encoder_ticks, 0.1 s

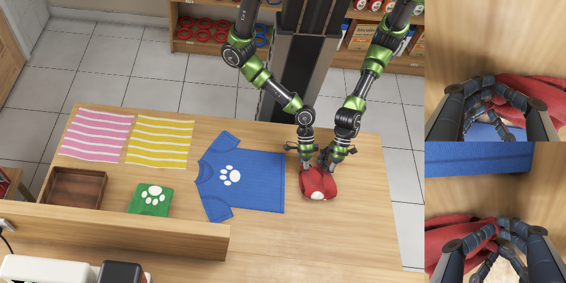R joints -57 -14 86 -39 -47 -96, 292 43 17, 1 21 -98, -100 2 0, 3, tips 0 -9 141, 12 11 144, -12 12 144. L joints -26 -29 96 -26 -29 -125, 294 115 16, 3 -21 -98, 99 12 0, 0, tips 0 6 140, 12 -9 143, -12 -10 143. Torso joints 787. Base. Camera 1114 -333 1356, -56 0 -83, -6 100 4
1396,1887,3029,1599,1514,956,3,0,-9,141,12,11,144,-12,12,144,1752,1721,3137,1756,1713,630,0,0,6,140,12,-9,143,-12,-10,143,787,0,0,2048

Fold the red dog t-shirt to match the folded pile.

1405,1891,3022,1604,1520,947,0,0,-1,137,12,3,141,-12,4,141,1761,1728,3134,1768,1714,612,0,0,5,141,12,-6,143,-12,-7,143,787,0,0,2048
